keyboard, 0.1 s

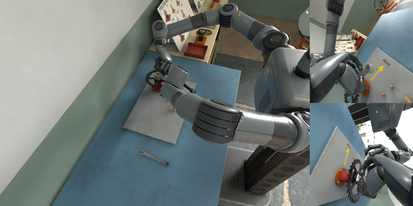R 1 740 773, -44 78 -44, 64 -7 -76, 0, tips 17 35 108, 25 55 109, 6 44 71, -13 40 63. L 75 742 696, -28 94 21, -41 8 -91, 4, tips 17 -32 108, 25 -59 109, 6 -45 63, -14 -43 56. Camera 1682, -2 79 61, 100 3 0

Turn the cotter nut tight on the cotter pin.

R> k5 l7 middle 0 0 -2 L> x4
